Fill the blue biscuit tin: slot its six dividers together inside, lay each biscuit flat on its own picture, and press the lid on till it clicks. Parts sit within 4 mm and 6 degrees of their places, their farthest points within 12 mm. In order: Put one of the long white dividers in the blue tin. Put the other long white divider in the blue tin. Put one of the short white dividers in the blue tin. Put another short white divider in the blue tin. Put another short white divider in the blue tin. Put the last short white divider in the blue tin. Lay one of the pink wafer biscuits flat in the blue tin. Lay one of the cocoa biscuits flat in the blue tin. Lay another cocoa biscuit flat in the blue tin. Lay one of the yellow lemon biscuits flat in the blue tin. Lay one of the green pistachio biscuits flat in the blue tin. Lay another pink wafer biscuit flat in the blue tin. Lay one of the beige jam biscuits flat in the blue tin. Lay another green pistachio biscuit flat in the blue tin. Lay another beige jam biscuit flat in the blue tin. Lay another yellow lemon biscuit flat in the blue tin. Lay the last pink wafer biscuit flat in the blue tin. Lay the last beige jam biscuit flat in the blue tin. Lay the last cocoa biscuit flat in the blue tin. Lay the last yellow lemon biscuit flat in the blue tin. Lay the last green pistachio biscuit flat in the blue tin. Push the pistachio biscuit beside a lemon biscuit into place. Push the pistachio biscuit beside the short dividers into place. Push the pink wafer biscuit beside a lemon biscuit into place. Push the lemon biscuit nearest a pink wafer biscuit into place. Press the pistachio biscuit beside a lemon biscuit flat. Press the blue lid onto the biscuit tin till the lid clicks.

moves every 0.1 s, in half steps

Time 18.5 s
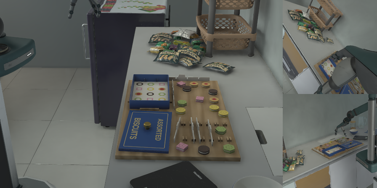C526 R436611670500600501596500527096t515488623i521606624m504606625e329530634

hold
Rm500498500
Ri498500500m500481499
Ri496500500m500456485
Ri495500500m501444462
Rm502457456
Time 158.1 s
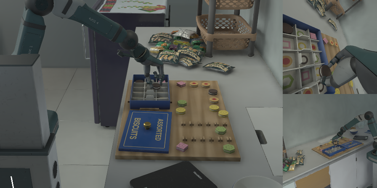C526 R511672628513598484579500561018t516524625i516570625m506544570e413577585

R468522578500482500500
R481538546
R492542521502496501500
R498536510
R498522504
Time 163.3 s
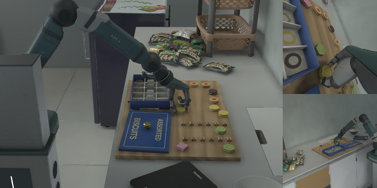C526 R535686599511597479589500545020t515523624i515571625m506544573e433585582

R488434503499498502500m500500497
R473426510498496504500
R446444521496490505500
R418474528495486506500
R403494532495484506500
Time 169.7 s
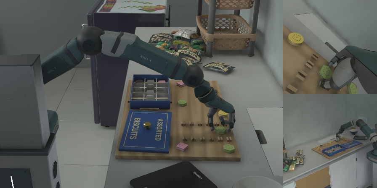C526 R569687561500600500600500491024t515520624i515573625m506543574e456607569

Rt500511500i500488500
Rt500501499i501498499
R500500500498496499500t500501499i501498499m500500498
R499500502494490499500m500500497
R498500504487482500500t500504500i500496500
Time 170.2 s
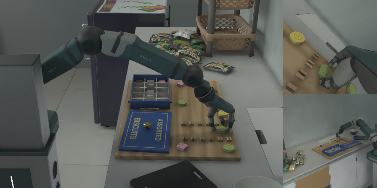C526 R569687561500600496600500495022t515521624i516571625m506544572e456606569

R500500504482474500500m500500498
R500500504478470499500m500500498
R499500506477468498500
R497502505476468495500
R497502505476468495500
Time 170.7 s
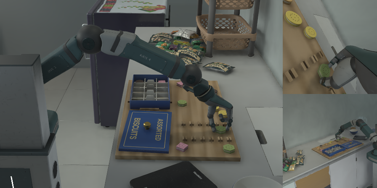C526 R569687562506597477597500523020t515522625i515571626m506544570e456606570

R496502505475468493500
R496502505476470491500
R496502503474472490500
R496502503475472488500t500503499i500496499
R496496505475474488500t500503499
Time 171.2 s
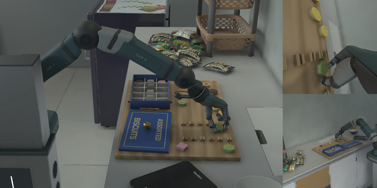C526 R569688562523588459588500548015t515525624i515567625m506543570e453603571

R496484505477478487500t500503500i500496500m500500505
R493460506485484491500
R487424509493492497500t500502501i500497501
R468420527497494501500t500503500i500496500
R439448551499492502500t500504500
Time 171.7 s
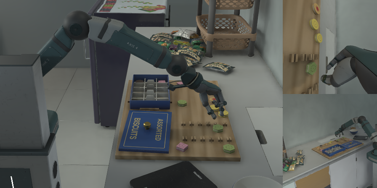C526 R564673566532583454582500558009t516529624i516562626m506543574e445595573

R441484550501492503500t500504500
R468496527t500501500i500497500
Rt500501499i501497499m500500498
Rt499501500i500499500m499500500
Rt500503499i500498499m500500498
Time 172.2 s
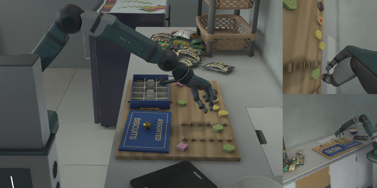C526 R558672571533583455580501560004t515532624i516559625m506543574e439589575

Rt500502500m500500498
R504502497504504502500t500498500i500503500m500500499
R510502493507508503500t499489501i499513501m500500501
R517504488513514506500t500483501i499519501m500500502
R522506486516520508500t500485500i499517500
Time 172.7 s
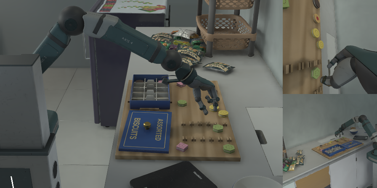C526 R559673570528586457583500555016t515525624i515569625m506544573e441591574

R525508485520522509500
R525508485520524509500t500496500i500504500
R523508484518522508500
R520508485516520508500
R517506488513516506500
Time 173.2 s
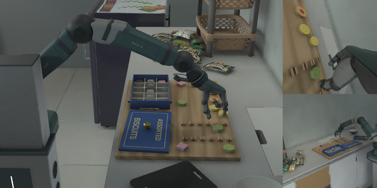C526 R565676566512594469593500536031t515515624i515579625m506544574e448597573

R513502491509512504500
hold
R501500498502502501500
hold
R500500500
R500502500
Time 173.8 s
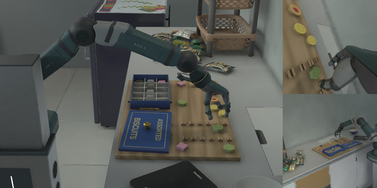C526 R566676565509595472595500532031t515515624i515579625m506544574e451599572

R500512500
R500526500500502500500
R502540501502502501500
R503546499
R500540500
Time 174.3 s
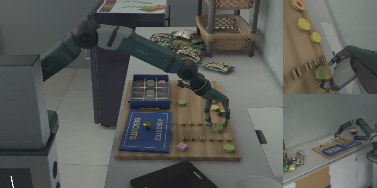C526 R567684565509596472595501531031t515515624i515579625m506544574e453602572

R500530500
R500516500
hold
hold
Rt500506500i500495500
Rt500513500i500488500
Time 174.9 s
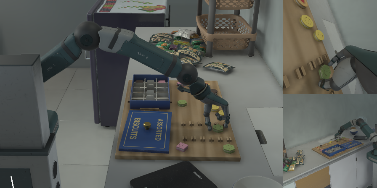C526 R567687565509596472595500531029t515516625i515578625m506544574e454603572

Rt500513500i500488500
Rt500505500i500493500
R500498500t501502499i501497499m500500499
R500480500m500500498
R497454501m500500497
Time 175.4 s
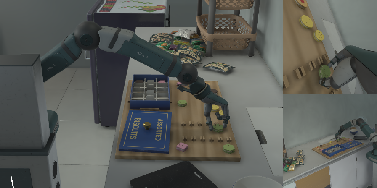C526 R567687565509596472595501531023t515520625i515573626m506544574e453603572

R486430511500498500500t500503499m500500497
R471424524498494499500
R447446543496488498500
R426476560494482499500
R414496570492478498500
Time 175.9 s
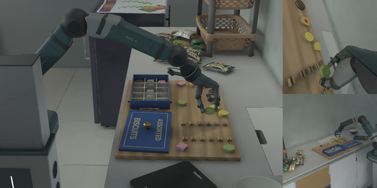C526 R557672574512595471592500539023t515520624i515573625m506544570e442591575

R413500572492478498500
R412500574494476499500
R412500574494476499500
R412502574492476498500
R412502574492474498500
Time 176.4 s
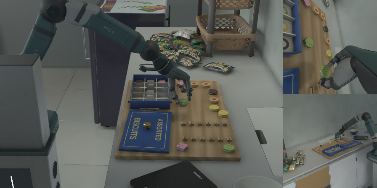C526 R537672590520592467583501555023t515520624i515573625m506544570e424581580

R412500574492474498500
R412500574494472499500
R412500576494472499500
R412502576492470498500
R412502576493470497500
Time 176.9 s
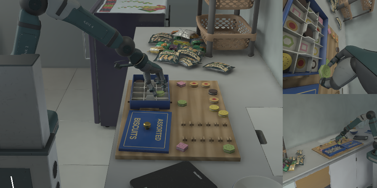C526 R512672610532589468565504576023t515520624i515573625m506544570e408575581

R412502574495468497500
R416506571495470497500
R423512566495472497500
R447526548496480498500
R472536527498488499500
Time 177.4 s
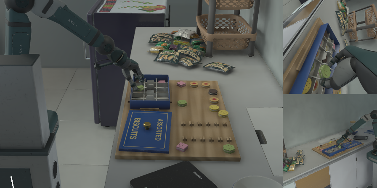C526 R493675625543586472545507589023t515520624i515573625m506544570e398573580

R492540512
R497534505
R498522504
hold
hold
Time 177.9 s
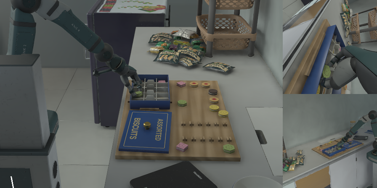C526 R492682627543586473543507590023t515520624i515573625m506544570e402574582

hold
Rt500502500i500499500
Rt500501500i500499500
Rt500498500i500502500
Rt500497500i500503500
hold
Rm500500501
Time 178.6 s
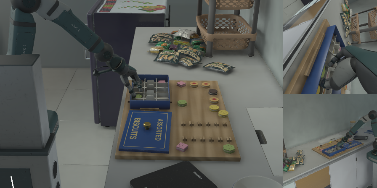C526 R492682627543586473543507590027t515518624i515576626m506544570e402574582

R500490500m500500502
R500470500m500500503
R512460508503504504500
R535466523509514509500m500500502
R558480536516522512500t500503500i500497500
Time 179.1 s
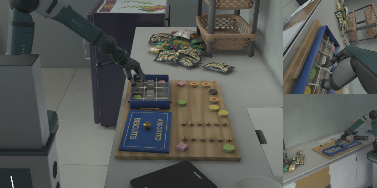C526 R496675630538589474548505587028t515517624i515576626m506543574e401574582

R568494543518526513500i500496500m500500499
R569500546520526514500t500502500i500498500m500500501
R569502546520526514500t500503500i500497500m500500499
R569502546518526513500t500501500i499500500m500500501
R569500546518526513500
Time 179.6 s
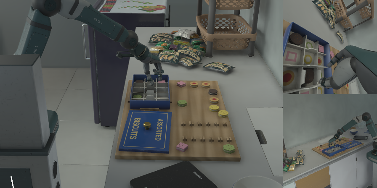C526 R514675642520596482567499574022t515521624i515573626m506543574e417579590

R569500546518528513500i500501500
R569502546518528513500
R569502546518528513500
R567502545518528513500
R566502544518528513500
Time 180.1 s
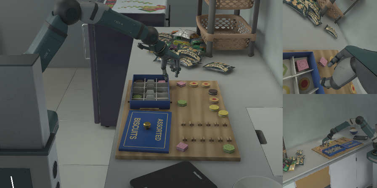C526 R531676654505600495584499554023t515521624i515574626m506543574e433589598

R563502540517526510500
R555502534514522509500
R541502526510516507500
R525500516507510503500
R512498508
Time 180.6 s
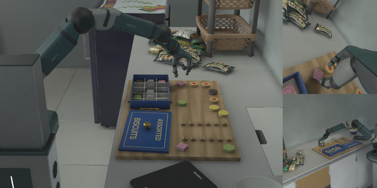C526 R541676661497600504591501541023t515521624i515574626m506543574e443599604

hold
hold
hold
R497514501
R496530503
R497542505500498500500
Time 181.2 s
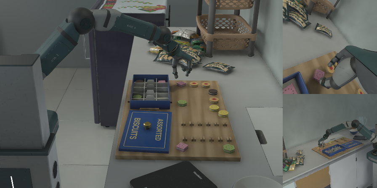C526 R542678661498600505591500541023t515521624i515574626m506543574e443600604

R498546504498498499500
R499540502
R500528500
R500514500500500500500
R498506499
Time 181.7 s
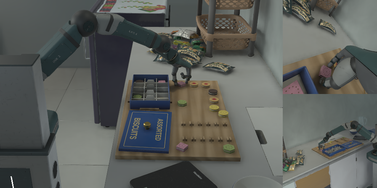C526 R541687662498600504591500542023t515521624i515574626m506543574e445602606

hold
Rt500512500i500487500
hold
Rt500503500i500495500
Rt500502499i501498498m500500499
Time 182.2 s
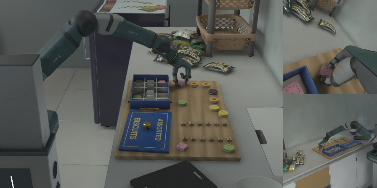C526 R541687662498600504591500542015t515526625i515568627m506543574e445602605

R500500500496496498500i501498498m500500497
R499500502493490497500t500507499i500494499
R498500504488482492500m500500497
R498500504485474491500
R498500504481470489500
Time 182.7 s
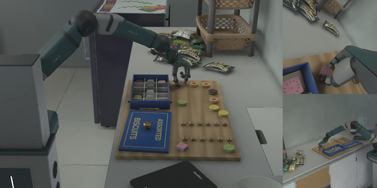C526 R541687662502600497585500553013t515527625i515567626m507543570e445602606

R496500503480468486500
R496500505481466484500
R496500505482468483500
R496502503484468482500
R495502502484470482500
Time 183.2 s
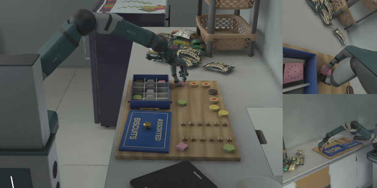C526 R541688663519597483566499575012t515528625i515567626m507543570e444601607

R493502501483470479500
R495502502484470477500
R496502500484472477500
R494502499485474475500
R494500499488474474500
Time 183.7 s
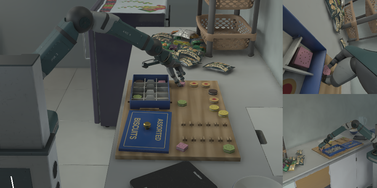C526 R541688663541589479547500588012t515528625i515566626m507543570e441598606

R493492501489476473500
R491468500491482481500
R487426499496492489500
R466416493499496497500
R428442484500494500500
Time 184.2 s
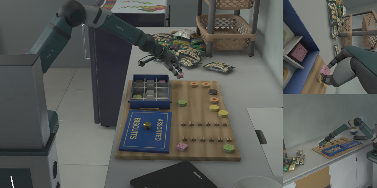C526 R539677662558579480533500594012t515528625i515566626m507543570e434591603

R398476477498492499500
R387494473499492497500
R384500474500492500500
R386502475500490500500
R388504476498490499500
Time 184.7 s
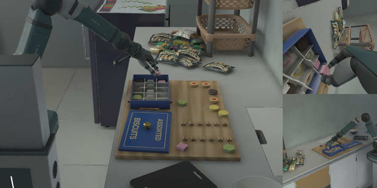C526 R510672656561578484525500597012t515528625i515566626m507543570e414579593

R394510477498490499500
R417522483500492500500
R455536492
R483544499499498502500
R497542501
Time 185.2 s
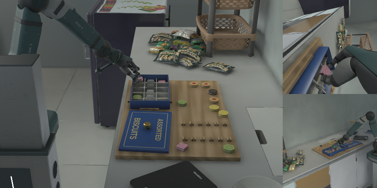C526 R493679653563577488519500598012t515528625i515566626m507543570e407576589

R498528499
hold
R500502500
hold
hold
Rt500502499i501497499
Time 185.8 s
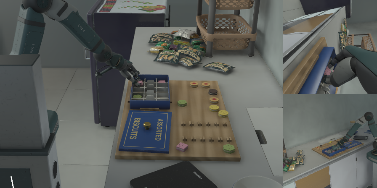C526 R492682653563577488519500598012t515528625i515566626m507543570e409577591

Rt499500500i500499500
Rt500498500i500502500
Rt500496500i500505500
Rt500493500i500507500m500500501
Rt500495500i500505500m500500502
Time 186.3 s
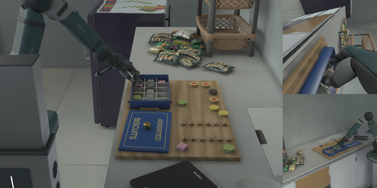C526 R492682653563577488519500598018t515524625i515571626m507543570e409577591

Rt500498500i500502500
Rm500500502
R500488500m500500502
R500464500i500499500m500500502
R525454503501504503500
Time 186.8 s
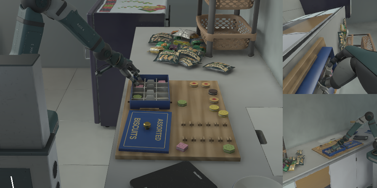C526 R493679653563577488519500598021t515522625i515573626m507543573e407576590

R567466507502510505500
R603486511502516505500t500495500i500504500
R618498511502516505500
R617500510502516505500
R618502511504516506500
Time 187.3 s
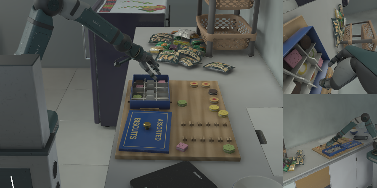C526 R513675655557580482529500596027t515518625i515576626m507543574e419581596

R621502510504516506500
R619502509502514505500
R618502511502514505500
R618502511505514504500
R618504511505512504500
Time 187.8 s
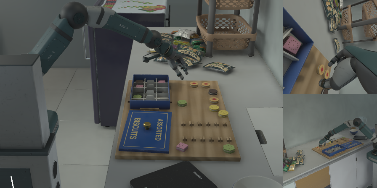C526 R546676658548584477543500590028t515517625i515576626m507543574e440596603

R614502511503512504500
R600502509503510504500
R574502508504508502500
R545500503
hold
